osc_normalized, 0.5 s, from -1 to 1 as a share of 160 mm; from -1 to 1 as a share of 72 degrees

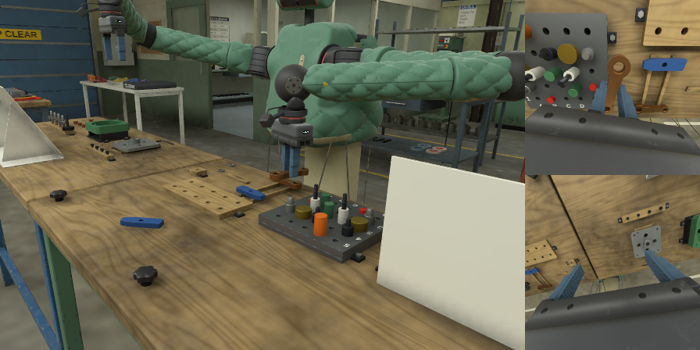R 737 -229 362, 0 0 -100, 0 -100 0, 110. L 583 456 105, 1 0 -100, -17 -98 0, 20. Base. Camera 1212 1095 382, -61 -73 -31, -77 64 1

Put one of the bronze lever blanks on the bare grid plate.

[0.000, 0.000, 0.000, 0.000, 0.000, 0.000, -1.00, 0.074, 0.152, 0.043, 0.000, 0.001, -0.286, 1.00, 0.000, 0.000, 0.000]
